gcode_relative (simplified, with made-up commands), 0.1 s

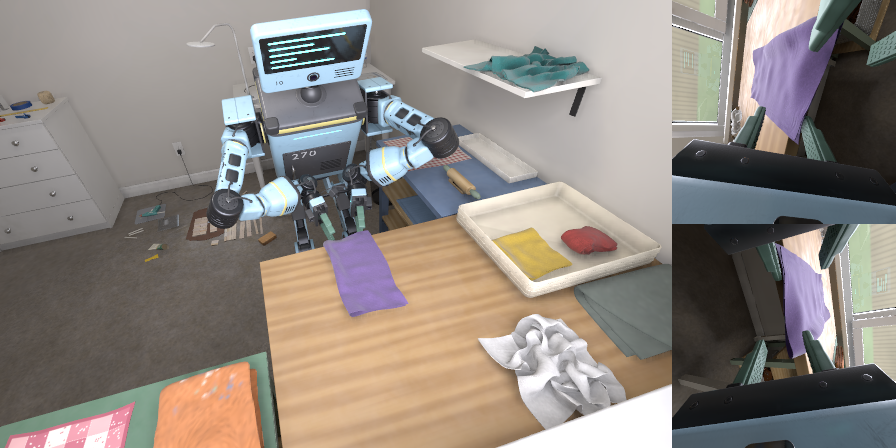R 434 -38 755, 90 19 -40, 41 0 91, 51. L 473 56 783, 90 -20 -40, -41 1 -91, 51. Base. Camera 1281 -173 1488, -77 14 -63, 25 97 -8

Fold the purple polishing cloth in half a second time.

T2 G91 G1 X0.3 Y-0.4 Z-0.2 A0.0 B0.0 C0.0 S10.9
